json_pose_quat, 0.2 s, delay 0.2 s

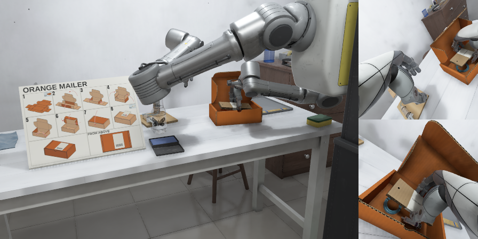R 589 60 831, 20 -6 -98, 96 -20 21, 51, tips 13 15 134, 25 82 136, 7 83 136, -11 78 131. L 604 290 962, 12 -7 -99, -84 52 -14, 59, tips 12 -13 134, 25 -88 135, 7 -88 135, -12 -89 131. Base. Camera -699 803 1263, 89 -32 -32, -35 -94 -3
{"right": {"position": [0.589, 0.060, 0.831], "rotation": [0.088, 0.774, 0.625, 0.059], "gripper": 0.051, "thumb": [0.013, 0.015, 0.134], "index": [0.025, 0.082, 0.136], "middle": [0.007, 0.083, 0.136], "ring": [-0.011, 0.078, 0.131]}, "left": {"position": [0.604, 0.290, 0.962], "rotation": [0.034, -0.487, 0.871, -0.059], "gripper": 0.059, "thumb": [0.012, -0.013, 0.134], "index": [0.025, -0.088, 0.135], "middle": [0.007, -0.088, 0.135], "ring": [-0.012, -0.089, 0.131]}, "base": [0.000, 0.000, 0.000]}

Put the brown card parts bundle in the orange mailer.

{"right": {"position": [0.589, 0.062, 0.795], "rotation": [0.045, 0.775, 0.628, -0.051], "gripper": 0.036, "thumb": [0.010, 0.033, 0.131], "index": [0.024, 0.071, 0.134], "middle": [0.006, 0.078, 0.134]}, "left": {"position": [0.604, 0.291, 0.962], "gripper": 0.058, "middle": [0.006, -0.088, 0.135]}}
